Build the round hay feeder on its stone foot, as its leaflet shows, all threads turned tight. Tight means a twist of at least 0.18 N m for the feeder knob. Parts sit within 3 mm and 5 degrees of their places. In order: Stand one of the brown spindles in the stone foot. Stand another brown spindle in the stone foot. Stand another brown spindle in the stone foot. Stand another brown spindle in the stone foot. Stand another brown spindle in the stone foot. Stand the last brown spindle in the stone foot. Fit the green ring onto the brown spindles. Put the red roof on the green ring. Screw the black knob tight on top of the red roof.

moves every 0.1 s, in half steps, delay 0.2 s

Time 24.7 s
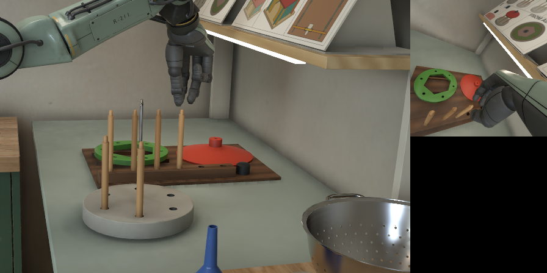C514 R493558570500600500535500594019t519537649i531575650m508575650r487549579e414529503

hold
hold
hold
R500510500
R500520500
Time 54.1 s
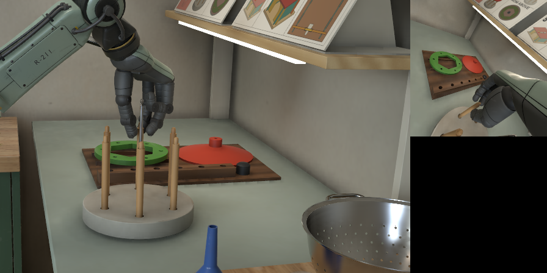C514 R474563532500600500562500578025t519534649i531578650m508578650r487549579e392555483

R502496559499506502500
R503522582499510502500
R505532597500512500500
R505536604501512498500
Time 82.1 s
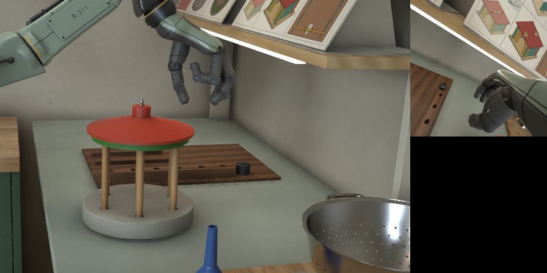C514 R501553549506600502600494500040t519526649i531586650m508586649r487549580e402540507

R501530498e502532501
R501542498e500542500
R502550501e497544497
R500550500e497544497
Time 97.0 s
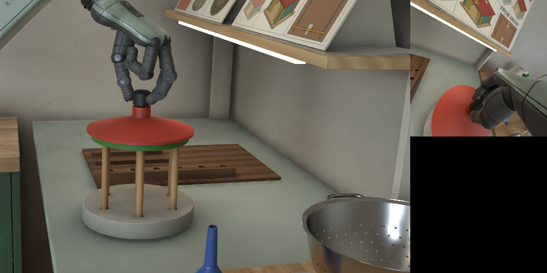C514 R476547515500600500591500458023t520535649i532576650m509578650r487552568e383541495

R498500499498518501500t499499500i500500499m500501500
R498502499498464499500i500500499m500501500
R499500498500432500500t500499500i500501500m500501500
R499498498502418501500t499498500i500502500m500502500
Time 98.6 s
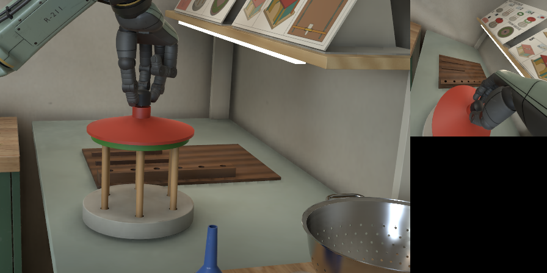C514 R476547515500600500534500594027t520533649i531578650m508581650r487548579e399537486

R499498502500574500500i499493498m500494498r500500496
R499498502500584500500m500495498r500500497
R499498502501584498500r500500497
R499498502501582498500r500500497
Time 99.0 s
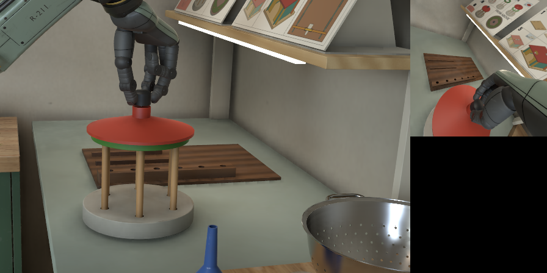C514 R475547515499600500573501568023t519535648i531578650m508579649r487549575e388541487

R500498500498582499500r500501497
R500498500498582499500
R500498500499582498500r500501497
R500498500499582498500
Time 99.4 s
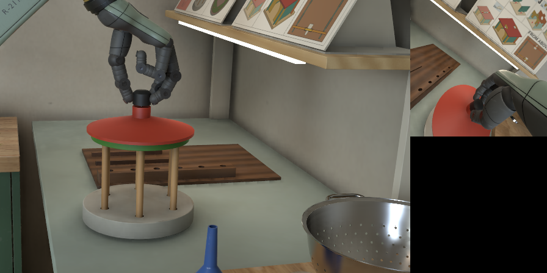C514 R475547515499600500599501512023t520536648i531578650m508579649r487549571e380542490

R501498498500582500500
R501498498500580500500t501507498i499496499m500497499
R501498498498574501500t500501500i500499500m500499500r500500501
R501496498498544501500t499500500i500501500m500501500
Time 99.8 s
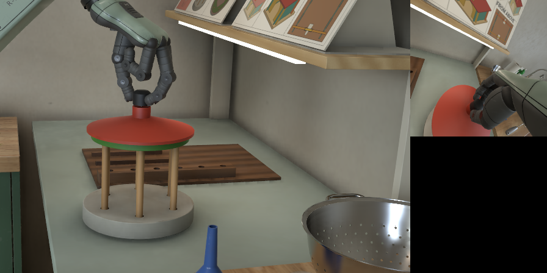C514 R476547515501600501588500452024t520535648i531578650m508579649r487550569e384541496

R499498498500488500500t499500500
R499498498500444500500t500500499i500501500m500501500
R497498497500422500500i500501500m500501500
R499500498500416500500
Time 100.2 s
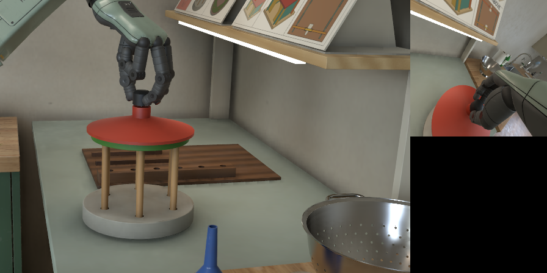C514 R476547515500600500588500452027t520533648i531580650m508580649r487550570e385541496

R502500501500416500500
R501500502502416501500
R500500500502416499500t500500501m500499500
R501498498502418499500
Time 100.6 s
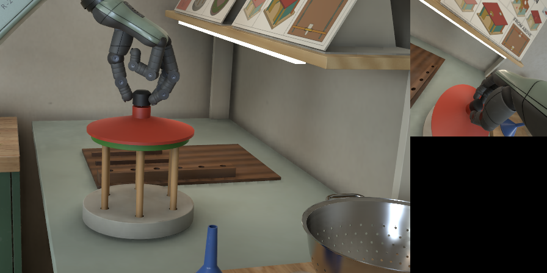C514 R475547515499600499599501513028t520533648i531581650m508581649r487550570e381542490

R501498498502418499500
R500500500502416501500
R502500501502412501500m500501500r500499506
R502498501502418501500i500496500r500498510
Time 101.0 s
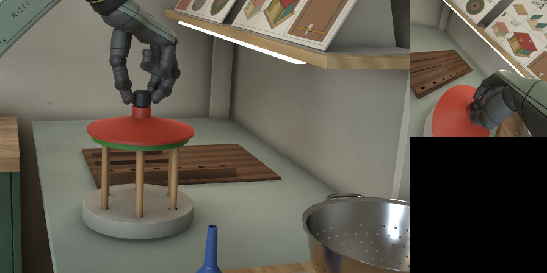C514 R475547515500600500573500569028t520533649i531580650m508580649r487550570e388541487

R500498500502426501500
R500498500500450500500t499502499i500501500r500500504
R500498500500480500500t500508498i499500499m500497499r500501499
Rt500514497i499496499m500494499r500500496
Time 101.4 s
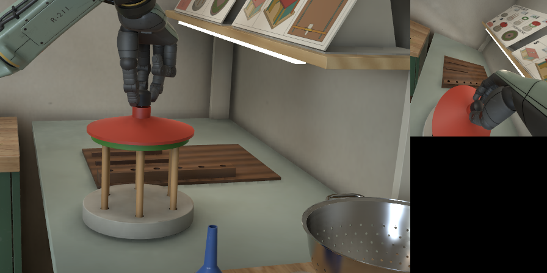C514 R476547515500600500528500596028t520533649i531578650m508581649r487548579e400537486

Rt500515497i499495499m500494499
Rt501514496i500495499m500495498r500500496
R501500502500520500500r500500497
R501500502500550500500r500500497
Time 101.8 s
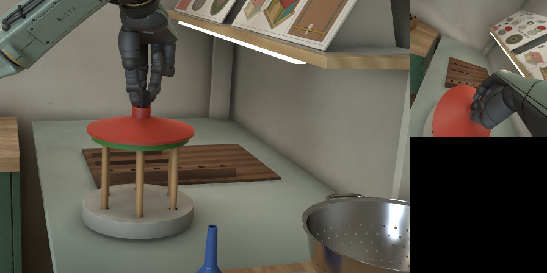C514 R475547515500600500527500596024t520536649i530578650m508579649r487548575e401537485

R499498502500572500500r500501497
R499498502501582498500r500501497
R501498502501586498500
R502498501501586498500r500501497
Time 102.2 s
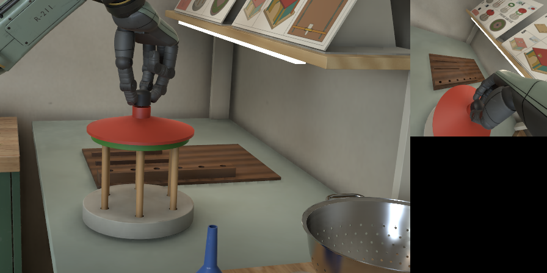C514 R475547515499600500568500573023t520536648i531577649m508580649r487549571e390540487

R502498501499584498500
R502498501498582499500
R502498499500580500500r500502499
R501498498498580499500
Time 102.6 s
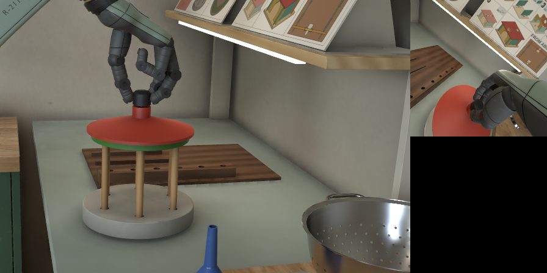C514 R475547515499600500598501518023t520536648i531577649m508580649r487550568e381542490

R501498498498582499500
R501498498498584499500t500510498i499496499m500496499
R501498498500578500500t500503500i500499500m500498500
R501498496500562500500t500499500i500501500m500501500r500499500
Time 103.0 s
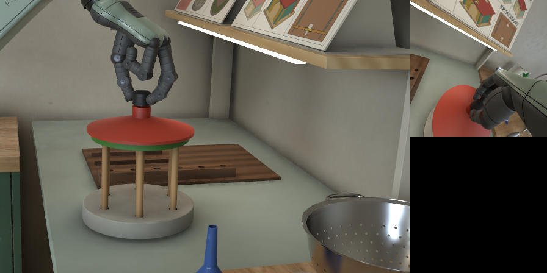C514 R475547515500600500590500457024t521536648i531578650m508580649r487552567e384541495

R499498496498510499500
R499500498498458501500t500500499i500501500
R499500498499428502500m500501500
R499500498502416501500m500499500
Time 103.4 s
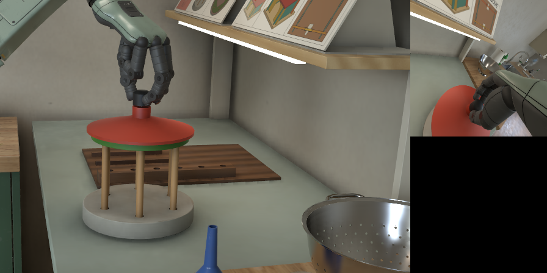C514 R476547515500600500585500447027t521533648i531579650m508581649r487551567e385541497

R501500498502416499500
R500500500501416498500
R499500502501416498500t499501500
R500498500502416499500
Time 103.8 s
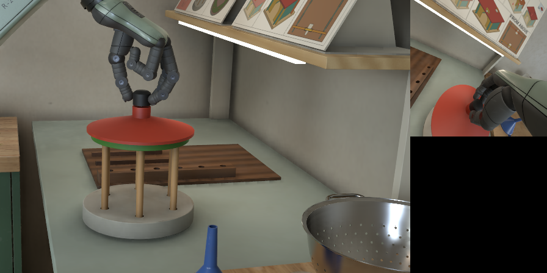C514 R476547515500600500600501506027t521533648i531580650m508580649r487551567e380542491

R500498500502418501500m500499500
R500498500500416500500
R500500500502412499500
R500498500502414501500t499498500i499498500m500501500r500497512
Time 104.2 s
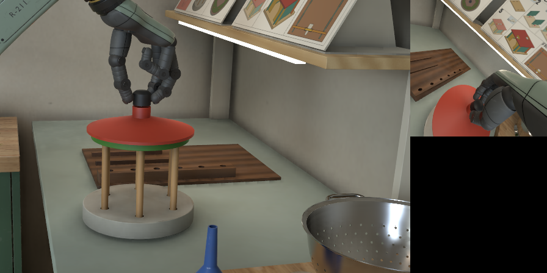C514 R475547515500600499577501564027t521534648i531580650m508580649r487551567e387541488

R500498500502422501500t499501500i499499500m499500500
R502498501502452501500t500507499i499497499m500497499r500499507
R502498499502506501500t500513497i499495498m500494498r500501498
R500500500500552500500t500514496i499494498m500494498r500500496
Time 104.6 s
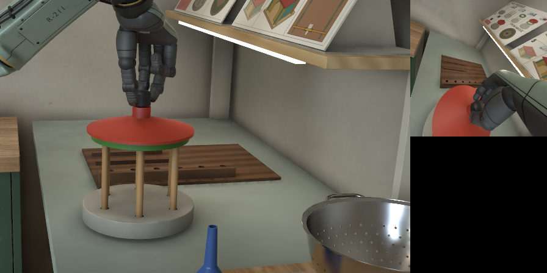C514 R476547515500600500534500594026t521533648i530578650m508580649r487548578e399537486

R499500502500578500500r500500497
R499498502500586500500t500513497m500494499r500500497
R499498502501586498500r500500497
R502498501499582498500m500493498r500501497
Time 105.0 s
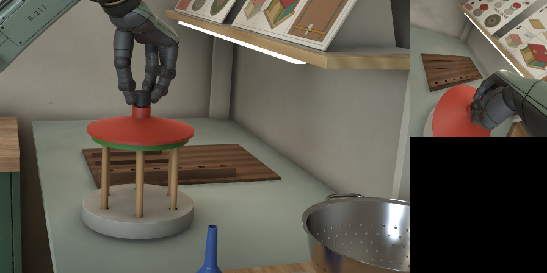C514 R475547515499600500575501566024t520535648i530577649m508579649r487549574e388541488

R500500500498580499500t502513497r500501497
R500500500500580500500
R501498498501582498500r500501497
R501500498498582499500
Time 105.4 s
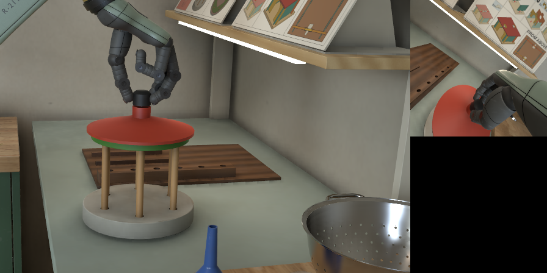C514 R475547515499600500600501509024t520535648i530577649m508579649r487550570e380542490

R501500498498584499500t500512497m499494498r500501498
R501498498498580499500t500506499i500497500m500497499r500500501
R499498498500572500500t499500500i499500500m501500500
R499500498500534500500t500499500i500501500m500501500
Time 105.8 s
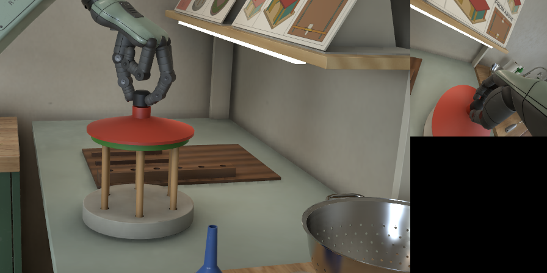C514 R476547515500600500586500450024t521535648i530578649m508579649r487551568e385541496

R499500498499478502500
R499498498499436502500t500499500i500501500m500501500
R499498498500420500500
R501500498501416498500
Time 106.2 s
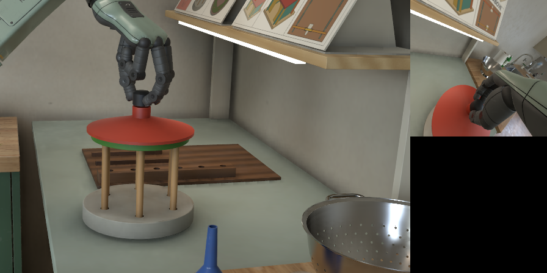C514 R476547515499600500589501455028t521533649i530580650m508580650r487550569e384541496

R500500500501416498500
R499500502501416498500
R500498500502418499500
R501498498502418501500
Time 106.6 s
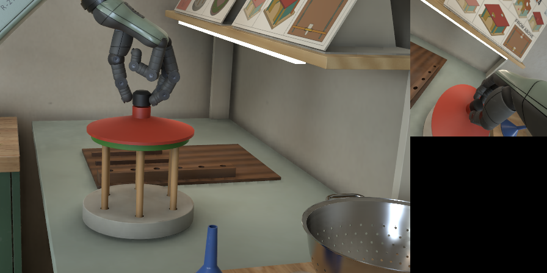C514 R475547515500600499599500516029t521533649i530580650m509581650r487550569e380542490

R502498501502416501500
R502500501502414501500m500499500
R500500500502414499500t499501500r500498511
R500498500502420499500t499504500i501497500m499495500
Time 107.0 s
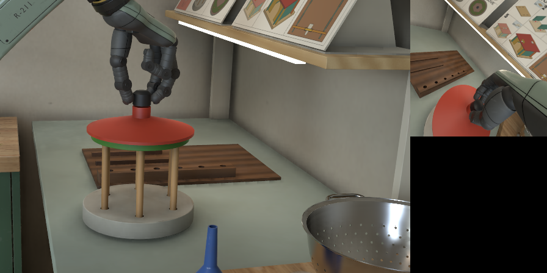C514 R475547515499600499570501571029t521533649i530580650m509581650r487550569e389540487

R501498498502434501500t499500500i501496500
R502498499502482501500m499500500
R500498500500536500500t499506499i499500500m500498499r500500499
R498498501500570500500t500513497i499498499m500496498r500500496
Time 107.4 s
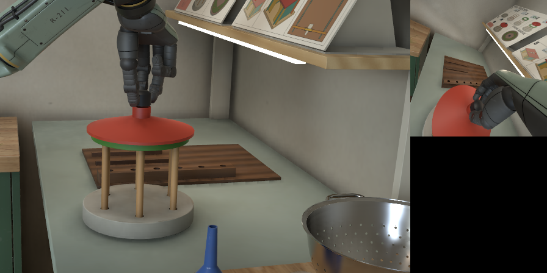C514 R476547515500600500536500593026t520532649i531577650m508578650r487548580e398538486

R498498501500584500500i499497499m500495498
R499498502500586500500t503513497i499495499m500494498r500500496
R499498502500584500500t503513496i499494498r500500497
R500498500499582498500t503514496m500493497r500500497
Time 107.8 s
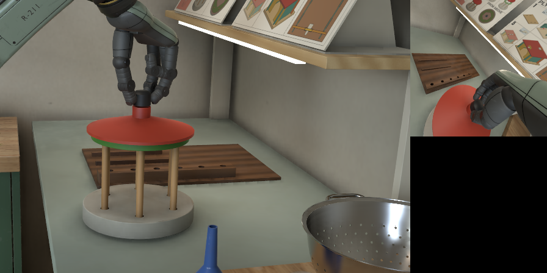C514 R475547515499600500581501558024t519535648i531578650m508578650r487548576e386541488

R500498500499582498500r500500497
R500498500498582499500m500494498r500501497
R500498500498582499500
R500498500498582499500r500501497
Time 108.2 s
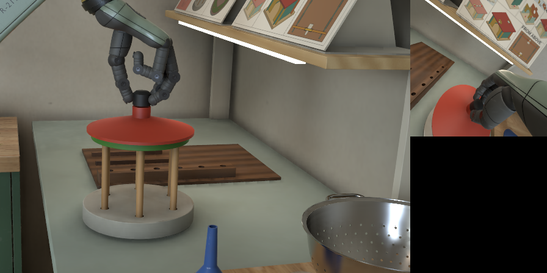C514 R475547515500600500600500499023t520536648i531579649m508578649r487549571e380542491

R500498500500580500500t501509498i499495499m500496499r500500498
R500498500500576500500t500502500i500499500m500499500r500500501
R501498498498554499500t500499500i500501500m500501500
R501498498498500499500
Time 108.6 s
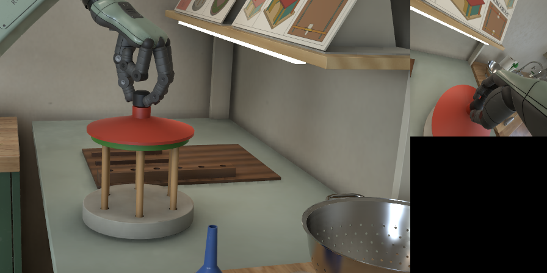C514 R476547515500600501582500442024t520535649i531579650m508578650r487549569e386540497

R501498498499450502500i500501500m500501500
R499498498499424502500t500500499i500502500m500501500
R499498498500416500500
R500500500502416499500i499500500
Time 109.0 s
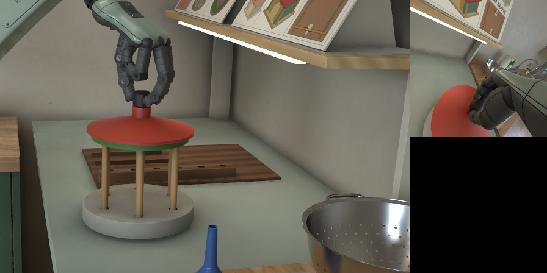C514 R476547515500600499593500464028t521533648i531580650m508580650r487550571e383541495

R501502502502418499500i500499500
R500500500500418500500i500498500
R500498500500418500500
R500498500502418499500
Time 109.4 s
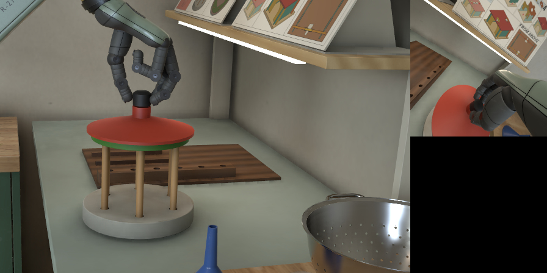C514 R475547515500600499597501525028t520533648i531580650m508580650r487550571e381542490

R501500498502416501500
R501500498502414501500t500500501
R502500501502416501500t499501501i500498500r500499509
R500500500502424501500t499503501i500496501
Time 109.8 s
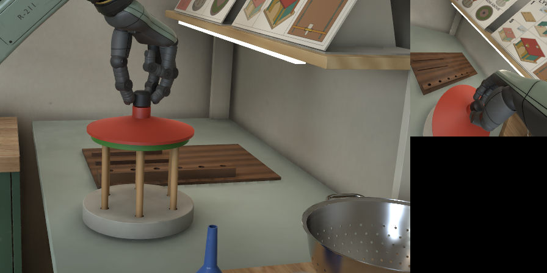C514 R475547515500600499563500578028t520533648i531579650m508580650r487550571e391540487

R500498500501446502500t500502500i500501500m500499500
R500498500501474502500t500507498i499499499m500496499r500500499
Rt501513496i499496498m500494498r500500496
R499498502500500500500t501514496i499494499m500493498
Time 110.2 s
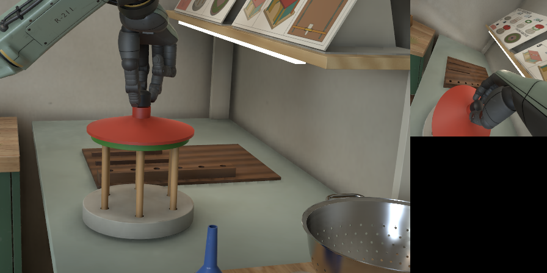C514 R475547515500600500527500596026t520534649i531578650m508579650r487549579e400537485

Rt500514496i500494499m500493498r500500496
R499498502500516500500r500500497
R499498502500544500500r500500497
R499498502500566500500r500501497
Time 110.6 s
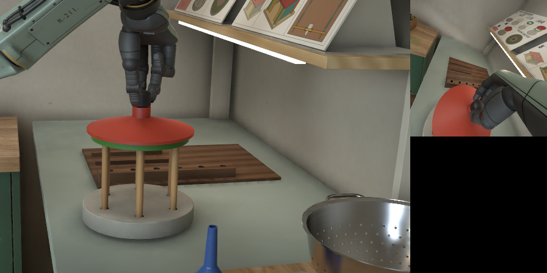C514 R476547515500600500531500595023t520535648i531576650m508578650r487549574e399537486

R499498502498580499500r500501497
R500498500498586499500
R500498500501584498500t501514496m499493497r500501497
R500498500501582498500
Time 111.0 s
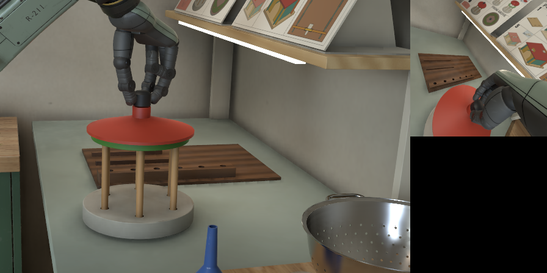C514 R475547515499600500578501563023t520535648i531576649m508578650r487550570e387541488

R501498498498582499500
R501498498498582499500r499502499
R501498498498580499500
R501498498498582499500
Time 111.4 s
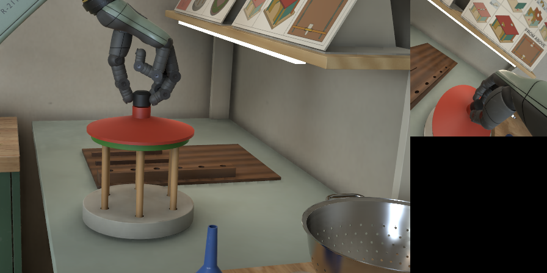C514 R476547515500600500600500506023t520535648i531576650m508578649r486551568e380542491

R501498498500584500500t501511497m500494498
R499498498500578500500t500505499i499498499m500497499
R499498498498568501500t499500500i500501500m500501500
R499498498498522501500t499499500
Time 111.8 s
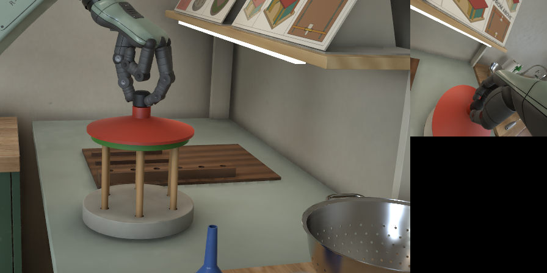C514 R476547515501600501585500447024t521535648i531577650m508578649r486552567e385541497

R499498498500466500500m500501500
R497498495500432500500t500499500i500501500m500501500
R497498497500420500500
R500500500500416500500i500501500
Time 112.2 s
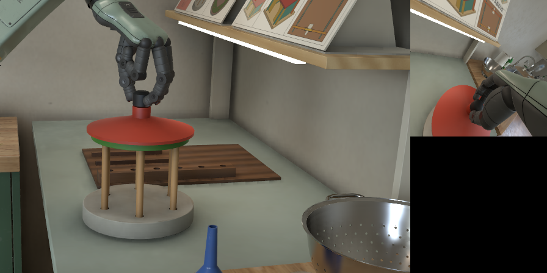C514 R476547515500600500591500458027t520533649i531579650m508580650r486552567e384541495

R501500502502416501500
R499500502502416501500
R500498500502418499500r500499501
R501498498502418499500
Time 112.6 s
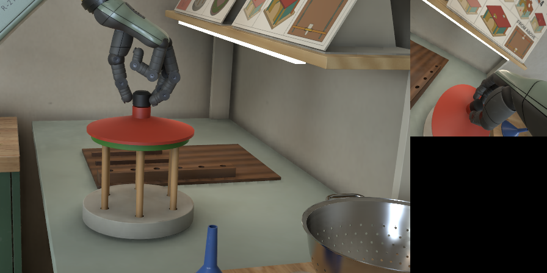C514 R475547515499600499598501519028t520533649i531580650m508581650r486552567e381542490

R501498498502416499500
R500500500502414501500
R502500501502414501500t499501500i499498500r501497512
R502500501502420501500t499500500i499500500
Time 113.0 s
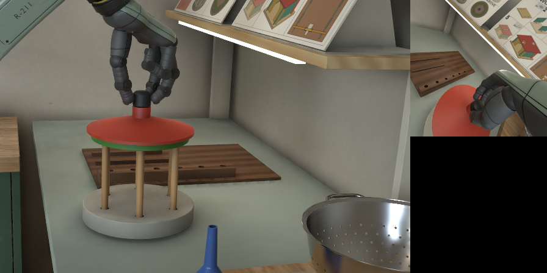C514 R475547515500600499568501573028t520533649i531580650m508581650r486551568e389540487

R500498500502440501500t500506499i499497499m500497499r500499507
R500498500500494500500t500512497i500495498m500495498r500501497
R500498500500546500500t500515496i500494498m500494498r500500496
R498498501500574500500r500500497
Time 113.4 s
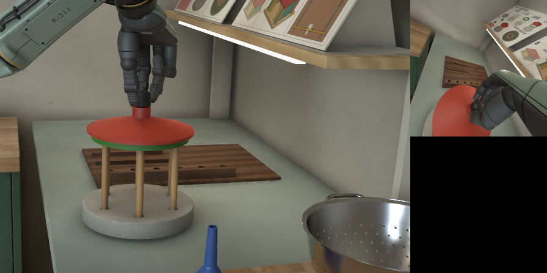C514 R476547515500600500537500593025t520534648i531578649m508579649r486549578e398538486

R499498502501584498500t501513497i499494499m500495499r500500497
R501498502501586498500t502513497m500494498r500500497
R502498501501584498500t503513497r500501497
R500500500498582499500r500501497
